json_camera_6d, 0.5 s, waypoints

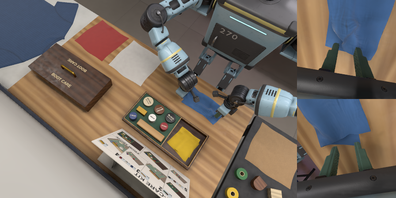R 210 -39 1046, 16 21 96, -71 70 -4, 32. L 382 78 1006, -10 45 89, 72 -58 37, 31. Base. Camera 969, 6 -42 -91
{"right": {"position": [0.210, -0.039, 1.046], "rotation": [0.685, 0.679, -0.264, -0.711, 0.702, -0.038], "gripper": 0.032}, "left": {"position": [0.382, 0.078, 1.006], "rotation": [-0.682, -0.678, 0.272, 0.725, -0.579, 0.374], "gripper": 0.031}, "base": [0.000, 0.000, 0.000]}

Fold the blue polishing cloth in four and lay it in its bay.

{"right": {"position": [0.207, -0.045, 1.017], "rotation": [0.683, 0.680, -0.265, -0.724, 0.678, -0.127], "gripper": 0.032}, "left": {"position": [0.384, 0.065, 0.980], "rotation": [-0.681, -0.681, 0.269, 0.730, -0.600, 0.327], "gripper": 0.034}, "base": [0.000, 0.000, 0.000]}
